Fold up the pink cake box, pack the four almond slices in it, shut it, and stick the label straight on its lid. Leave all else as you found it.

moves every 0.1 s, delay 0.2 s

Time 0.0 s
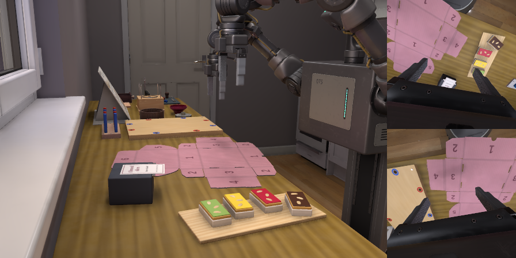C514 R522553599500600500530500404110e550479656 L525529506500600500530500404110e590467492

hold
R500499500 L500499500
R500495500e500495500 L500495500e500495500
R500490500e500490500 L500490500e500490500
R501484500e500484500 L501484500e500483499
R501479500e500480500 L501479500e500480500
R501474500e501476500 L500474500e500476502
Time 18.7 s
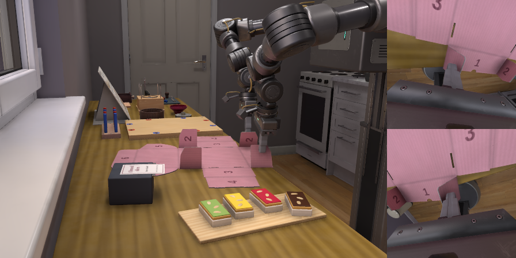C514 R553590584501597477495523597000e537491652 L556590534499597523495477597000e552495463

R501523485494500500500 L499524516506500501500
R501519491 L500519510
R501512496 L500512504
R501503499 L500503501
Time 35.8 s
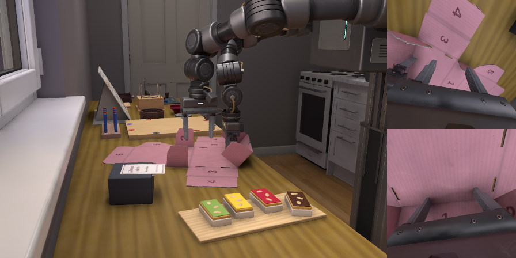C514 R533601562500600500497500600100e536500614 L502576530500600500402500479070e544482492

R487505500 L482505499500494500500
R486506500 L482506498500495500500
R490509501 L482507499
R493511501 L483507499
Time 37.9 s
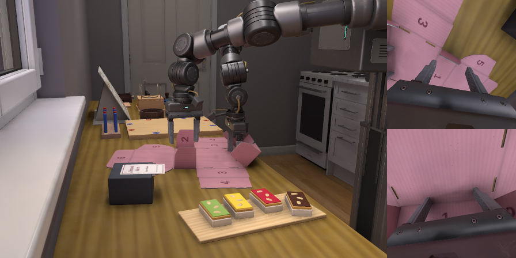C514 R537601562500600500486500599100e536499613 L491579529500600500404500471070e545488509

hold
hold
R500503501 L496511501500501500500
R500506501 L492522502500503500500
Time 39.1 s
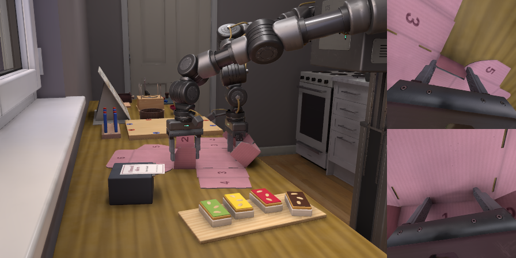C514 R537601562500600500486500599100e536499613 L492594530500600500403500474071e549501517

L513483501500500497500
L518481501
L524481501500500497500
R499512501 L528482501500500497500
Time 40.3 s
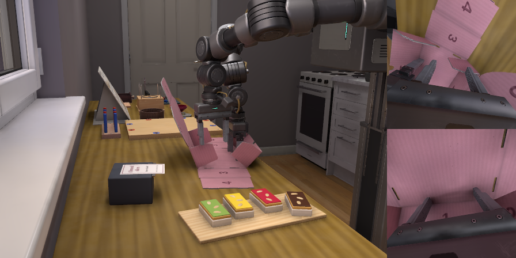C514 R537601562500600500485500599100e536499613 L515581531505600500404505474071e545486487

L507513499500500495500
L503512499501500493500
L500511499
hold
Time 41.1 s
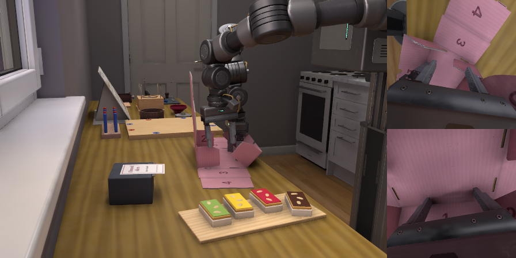C514 R537601562499600500486500599100e536499612 L522582531509600500404509474069e545488486

R494458508500507504460
R494447513500502505460
R495449518500500505460
R499458529500500505460e494464531
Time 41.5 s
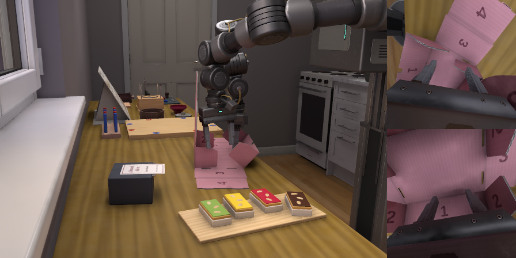C514 R536591564497600500498500600060e535495616 L521583531510600500404509474070e545488486

R502470540500500505460
R504486551500500505471
R502498552500500504500
R501508536500500503500
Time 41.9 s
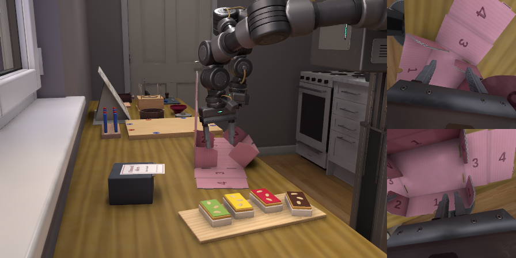C514 R536576576489599500498500600007e533482627 L521583531509600501404509474070e545488486

R498513516
R491513501
R482510496
R477512496
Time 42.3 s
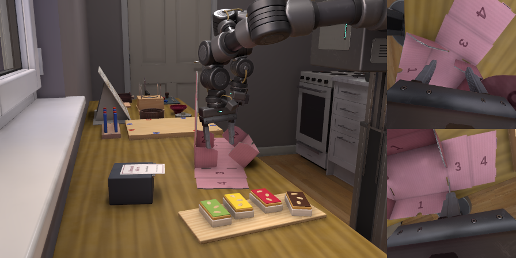C514 R537579588485599499498500600000e534482640 L521583531509600500404509474070e545488486

R474515497
R474519498
R477521497
R482519497
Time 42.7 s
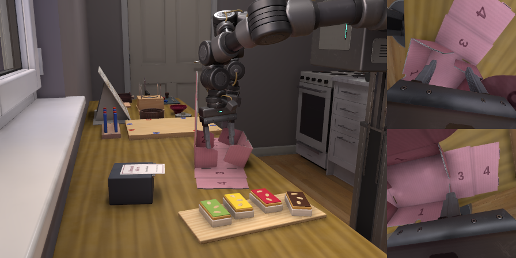C514 R528581587485599500498500600000e534484640 L521583531509600500404509474070e545488486

R486515497 L503508498500501497500
L504508495500508497500
R496507499 L506507493501516497500
L506507492502522496500
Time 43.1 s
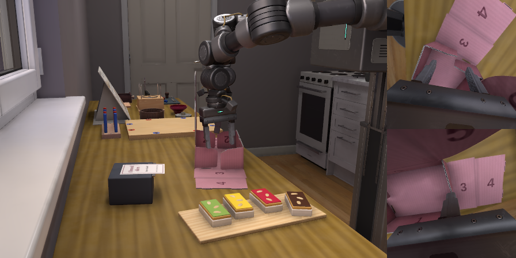C514 R522586586486599500498500600000e534487639 L521583531509600500404509475070e545488486

L506507492503524497500
L505509495502517502500
L505511498500509507500
L504511500499503507500
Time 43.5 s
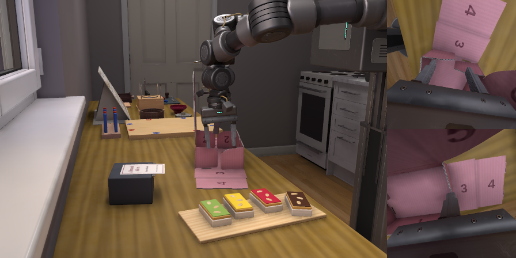C514 R522587586485599500498500600000e534488639 L521583528508600500400508501071e545487484

R501502501 L503510500499501503500
R506490512e500487511
R511478525e502479526 L502510499
R508477540e506479540
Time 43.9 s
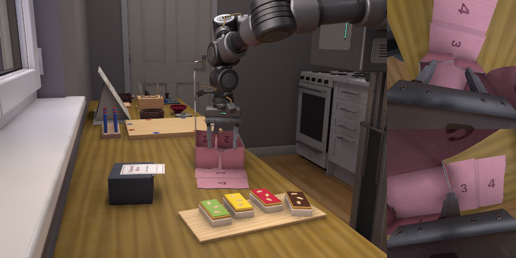C514 R522586586485599500498500600000e534488639 L522584528500600500400500505070e546487480

R502487550e511489549 L502510499500500500500
R496500556500500498500e515497553
R493508555500500496500e517501551
R494517552500500494500e517505543
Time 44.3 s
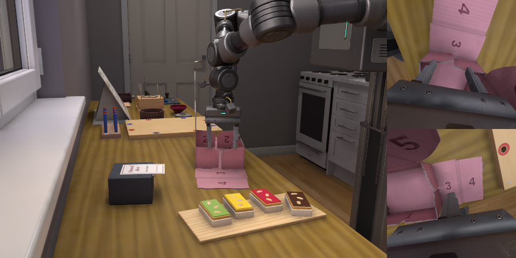C514 R525580602486599500498500600000e536481652 L522584528500600500400500505070e546487480

R495525549501500492500
R497533546501500491500
R497534541500500492500
R498525527500500495500
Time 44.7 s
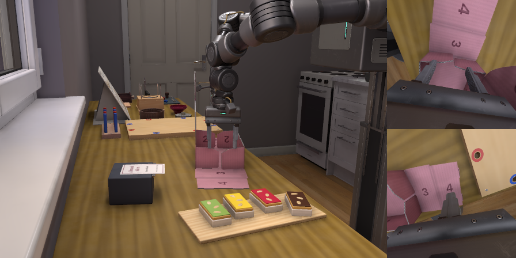C514 R524586621494600500498500600000e543483668 L522584528500600500400500505070e546487480

R499512512
R499502501
hold
hold
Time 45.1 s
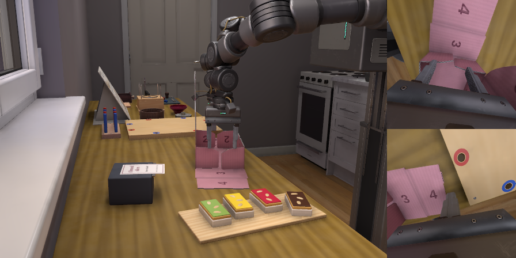C514 R523594630500600500498500600000e546488673 L522584528500600499400500505070e546487480

R503510499500501500500
R507519498500503500500
R509522498500504499500
R506517498500504500500
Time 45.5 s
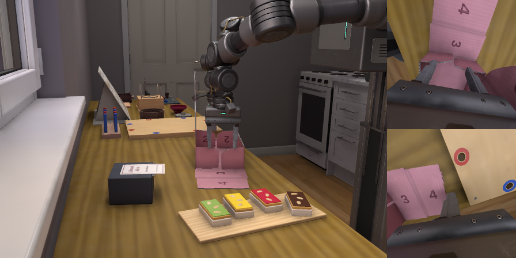C514 R524596630499600500499500600000e546489674 L522584528500600500400500505070e546487480

R503511498
R501509498500501500500
R499505497
R499504495
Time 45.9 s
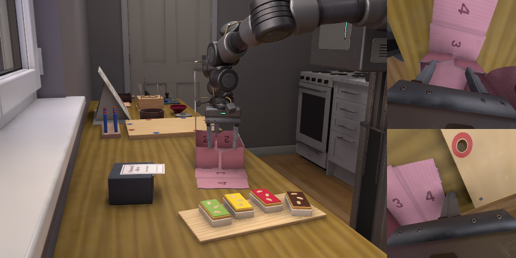C514 R526602629500600500503500600000e547494673 L522584528500600500400500505070e546487480

R499504493
R499503491
R499499490
R499493491
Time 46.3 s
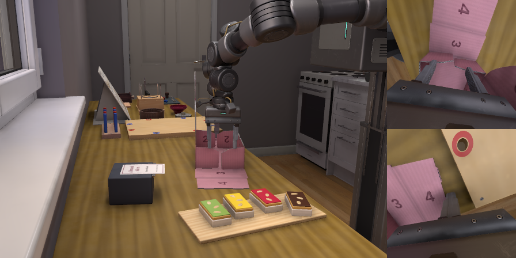C514 R527602629500600501503499600000e546494672 L522584528500600499400500506070e546487480

R499487493
R498482492
R499479489e496484498
R499475486
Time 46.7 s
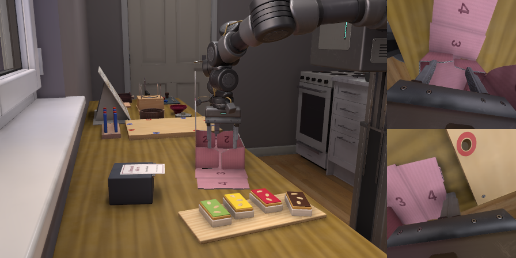C514 R527599627500600501503499600000e546493671 L522584528500600499400500506070e546486480

R499467478
R499465476
R499479495
R499501520
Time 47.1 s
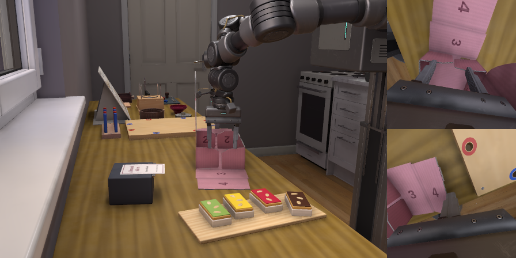C514 R526589623500600501503499600000e544487670 L522584528500600499400500506070e546487480

R499527530
R499542523
R499542508
R499532499
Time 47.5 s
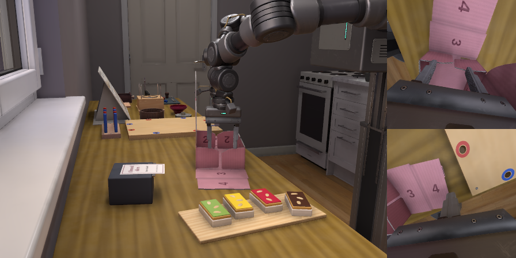C514 R527591628500600500503500600000e546486674 L522584528500600499400500506070e546487480

R499517496
hold
hold
R499501500
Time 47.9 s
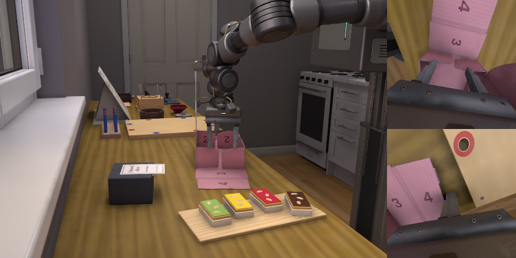C514 R527602629500600500503500600000e547494672 L522584528500600500400500506070e546487480

hold
hold
R499502494
R498502490e495498491
R498496488
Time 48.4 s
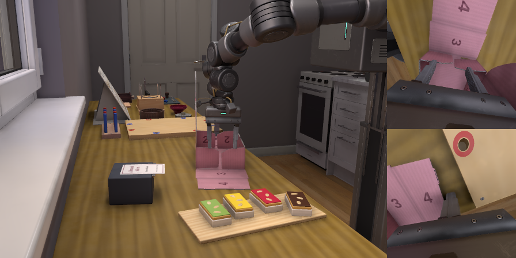C514 R527602629500600500503500600000e547494673 L522584528500600500400500506070e546487480

R498487488
R499474486
R499464479499499500512
R499456469497499501500
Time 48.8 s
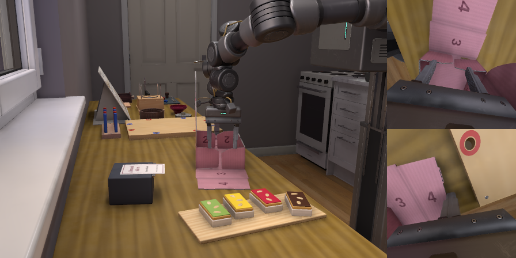C514 R526600626500600500503500600000e545493670 L522584528500600499400500506070e546487480

R499455464494500502500
R499468471
R499485485497500501500
hold
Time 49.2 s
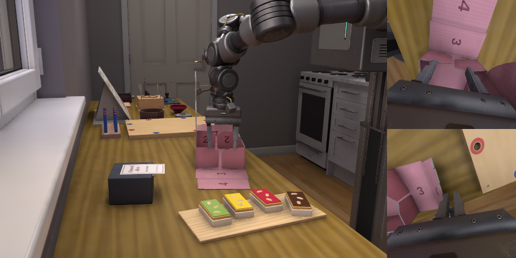C514 R526585618498600497503503600012e543484669 L522584528500600499400500506070e546487480

hold
hold
hold
hold
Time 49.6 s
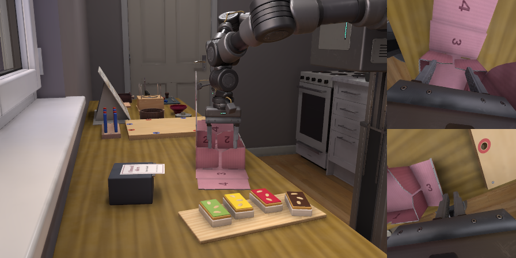C514 R526582614497600495503505600012e543483668 L522584528500600499400500506070e546487480

R499491484493500503527
R499482468485501507540
R499482453479501508540e508503516
R499491449478501506540
R499505449479501503540
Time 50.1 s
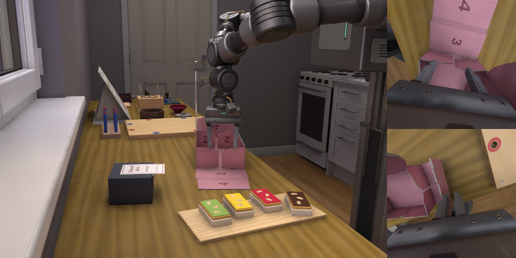C514 R526577607491598484503516599021e544482671 L522584528500600500400500506070e546487480

R498515451480501501533
R498521457481501501500
R497522461485500502496
R495523472496502504500
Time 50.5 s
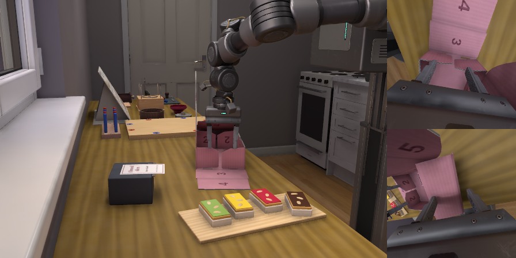C514 R525579588486590459503542591076e546490673 L522584528500600500400500506070e546487480

R493523481509503506487
R491522490518504507500e479499451
R490521496523503509495
R489521501524503510500
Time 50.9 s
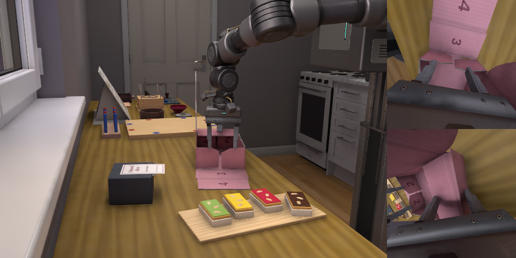C514 R524587579480588458502544590062e545500667 L522584528500600499400500506070e546487480

R488519504523503511490
R489514507520502511490
R489509507516501510486
R490506509511501509500
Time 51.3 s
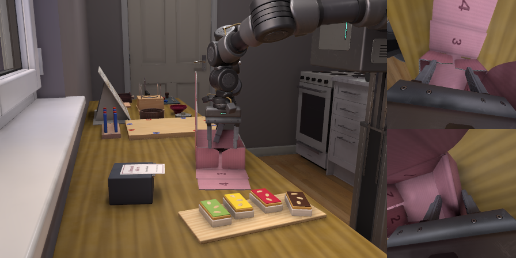C514 R520594579468594485502516599048e537499647 L522584528500600499400500506070e546487480

R492503508506501507490
R494503509508501505486
R496503507511500502490
R497503508515500500500
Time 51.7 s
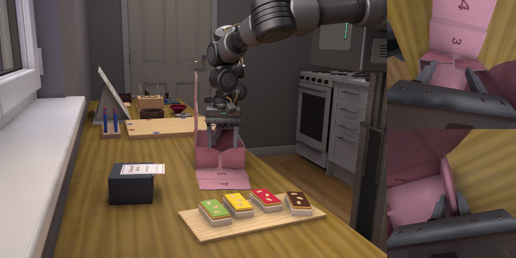C514 R518595582459591497502504600024e536499636 L522584528500600500400500505070e546487480

R497504508515501500500
R497503506508501500500
R498503503499501500494
R498503501492501499500
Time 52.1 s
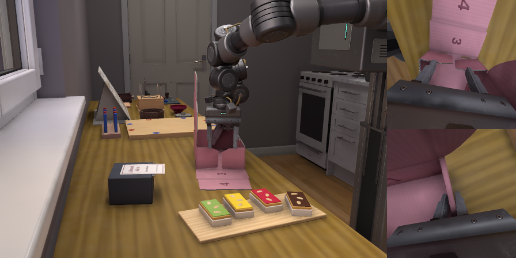C514 R518595584457590510502490599019e535499627 L522584528500600500400500505070e546487481

R498503500491501499500
R498502500494500499500
R499500500497500500500
R499500500
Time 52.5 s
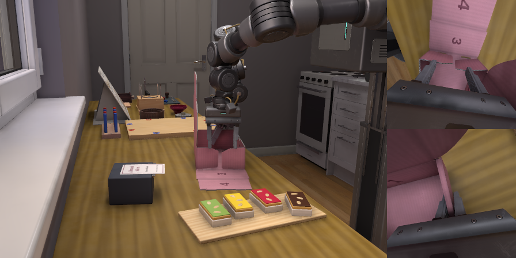C514 R517596584458590502503499600013e536500633 L522584528501600500400501505070e546487480

hold
hold
L499501500500500500500
hold
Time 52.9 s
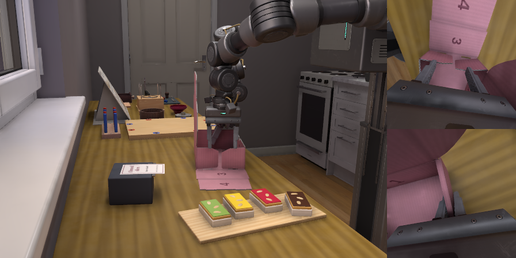C514 R517595584457590501502500600013e536500635 L522584528501600500400501505070e546487480

hold
hold
hold
hold
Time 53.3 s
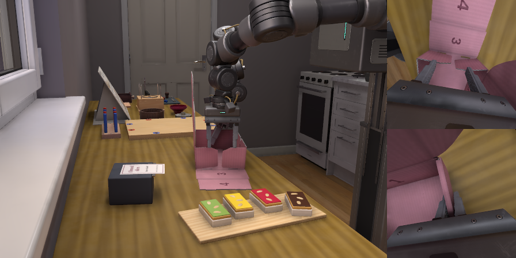C514 R517596584458591501503500600013e536500635 L522583528501600500400501505070e546486480

hold
R500501499500500500497
R500502498
R500505499
R500507499500500500497
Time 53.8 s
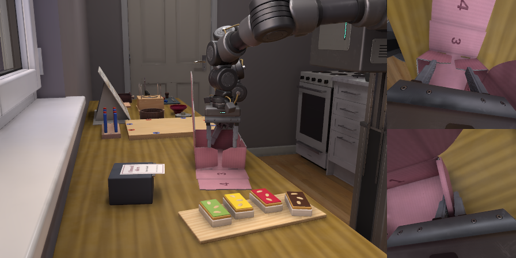C514 R517596584457590501503500600010e536500635 L522583528500600500400500505071e546486480

R500510499
R500513499
R500517499
R501521500500501499500
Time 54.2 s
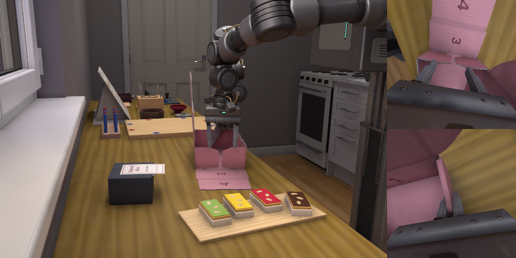C514 R517596584457590501502500600009e536500635 L522583528500600500400500505070e546486480

R501523500
R500523500
R500522500
hold
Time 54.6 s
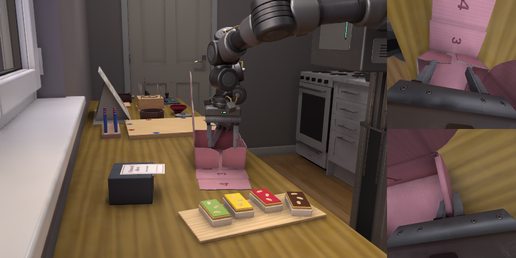C514 R517598583458591501501500600010e536501635 L522583529500600500400500505070e546486481

hold
R499520500
hold
hold
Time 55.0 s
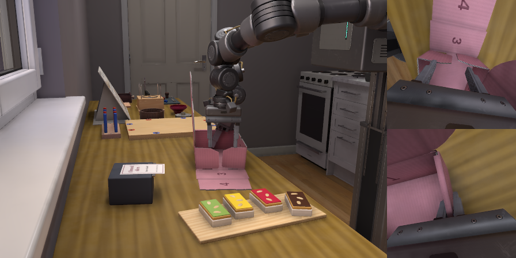C514 R517599583460592501501500600009e536502635 L522583528500600500400500505070e546486480

R499510500500501502495 L498493499
R500503500500500501500 L499484496500502499460
R500501500 L500482483500514500460
R500501499500500501500 L505490468500527500460
L508496456500536500460
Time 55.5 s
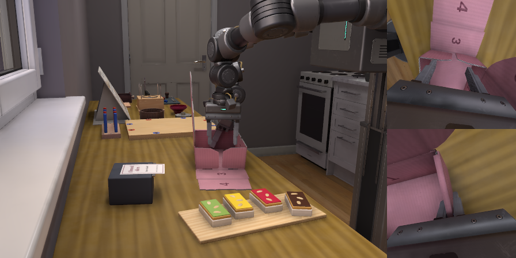C514 R517599583460592501501500600009e536502635 L522580528501600500400501507070e546485480

L508501453500539500460
L506506453501539500461
L504511455500540499500e511493470
L502516457500539500500e510497474
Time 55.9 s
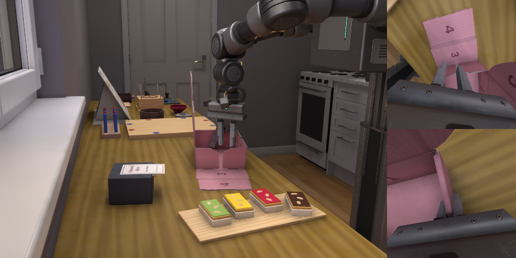C514 R518599583460592500501500600009e536502635 L524578512500600500413500550017e548479467

L501520460500539500500e509501480
L500524461500539500500e510505482
L500527461500540500500e510512482
L499528462500540500500e514521478
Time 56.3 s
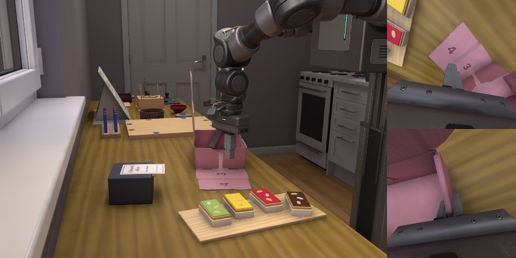C514 R518599583460592501501500600009e536502635 L524584496500600500448500585000e552478457

L498525464500537500500e514524479
L500518475500525500500
L500508489500512501500
hold
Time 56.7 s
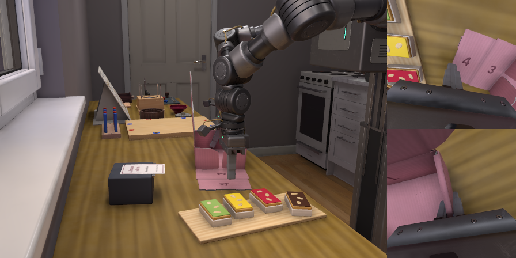C514 R518599583461592501501500600009e536502635 L524594483501600500495500600000e556485450

hold
hold
L499510499
L499519498
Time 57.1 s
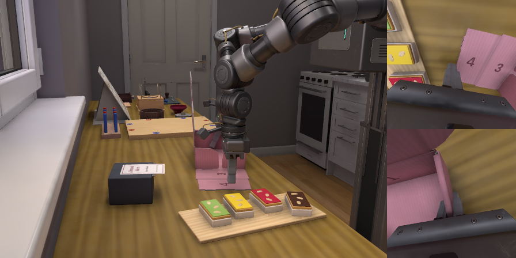C514 R518599583461592501502500600009e536502635 L524595481500600500500500600000e558486448

L500522498e502521502
L499516499e503519500
L500511500
L500508501
